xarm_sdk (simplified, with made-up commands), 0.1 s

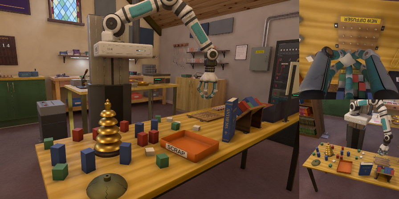R 331 521 867, 0 -1 -100, 63 78 -1, 26, tips 0 -27 147, 21 -5 145, 10 15 145, -10 14 145, -21 -6 146. Camera 1189 -279 1055, -89 41 -19, 42 91 2
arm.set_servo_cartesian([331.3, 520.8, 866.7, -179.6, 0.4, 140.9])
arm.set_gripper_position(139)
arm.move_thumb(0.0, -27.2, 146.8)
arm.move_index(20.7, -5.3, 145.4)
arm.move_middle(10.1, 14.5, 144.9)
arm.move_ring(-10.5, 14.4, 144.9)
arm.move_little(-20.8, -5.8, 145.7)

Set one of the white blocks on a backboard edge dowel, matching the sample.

arm.set_servo_cartesian([325.0, 557.0, 872.3, -179.6, -0.1, 138.4])
arm.set_gripper_position(56)
arm.move_thumb(0.0, -1.7, 132.3)
arm.move_index(-9.3, -4.0, 126.7)
arm.move_middle(10.5, -2.3, 137.2)
arm.move_ring(-10.4, -2.3, 137.1)
arm.move_little(9.2, -5.5, 127.1)
